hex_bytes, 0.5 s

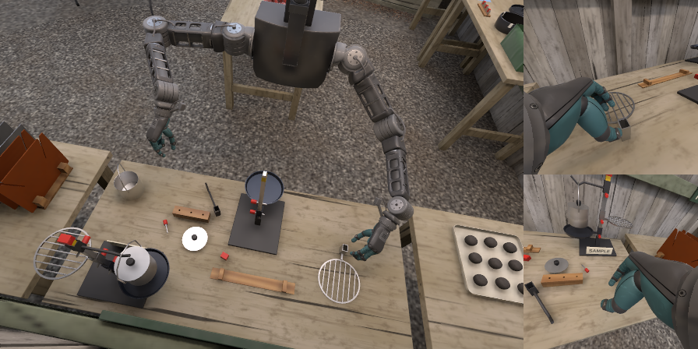R -313 853 637, 24 95 -20, -65 0 -76, 19, tips 15 23 125, 15 71 126, 7 44 74, -10 40 66. L 424 988 312, -53 85 -5, 25 20 95, 46, tips 15 -17 124, 24 -77 125, 6 -77 125, -10 -40 66. Base. Camera 1063, 6 84 54, 100 -7 0

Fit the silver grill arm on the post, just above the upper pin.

800800800800800800CD98008008008008008008008008008008008007FB8368B080080080085E800800800800800800800800800800800800800800800
